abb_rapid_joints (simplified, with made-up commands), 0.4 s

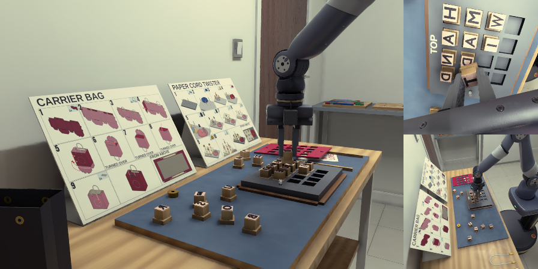R joints 12 35 99 0 46 53, 458 -80 104, 0 0 -100, -90 -43 0, 22. Torso joints 511. Base. Camera 154 784 337, 54 -82 -20, -84 -55 -1
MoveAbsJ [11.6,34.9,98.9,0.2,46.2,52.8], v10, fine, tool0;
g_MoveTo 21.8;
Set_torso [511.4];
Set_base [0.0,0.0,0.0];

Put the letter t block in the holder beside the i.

MoveAbsJ [13.6,35.4,104.4,-0.1,40.8,75.7], v100, fine, tool0;
g_MoveTo 0.0;
Set_base [-0.1,0.0,0.0];
